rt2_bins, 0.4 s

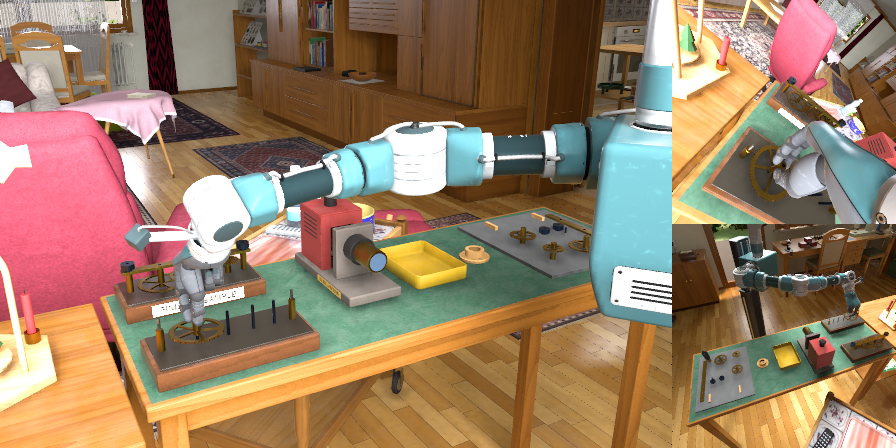R 660 155 82, 0 1 -100, 80 -60 0, 3, tips 14 36 124, 24 53 125, 6 55 125, -10 43 56, -22 41 51. Base. Camera 62 881 553, 41 -85 -34, -90 -44 -1

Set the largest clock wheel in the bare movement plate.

0 128 128 120 128 128 128 254 128 128 128 128 128 128 128 128 128 128 128 128 128 128 128 128 128 128
